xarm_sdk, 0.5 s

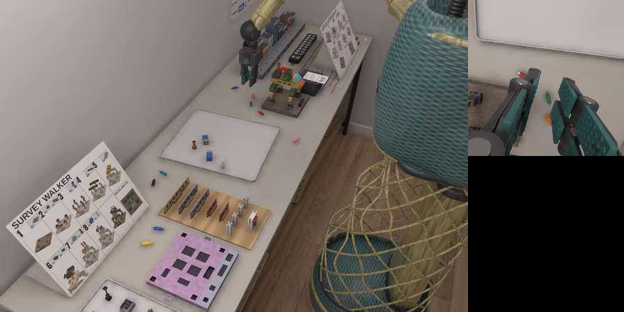R 721 -295 205, 0 -1 -100, 98 -22 0, 25. Base. Camera 291 1290 1188, 23 -72 -66, -95 -30 1
arm.set_servo_cartesian([721.3, -295.1, 205.2, 179.9, 0.6, 77.5])
arm.set_gripper_position(192)
base.move(0.0, 0.0, 0.0)

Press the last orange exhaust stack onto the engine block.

arm.set_servo_cartesian([781.2, -177.4, 158.9, 179.5, 0.2, 73.9])
base.move(0.3, 0.1, 0.0)
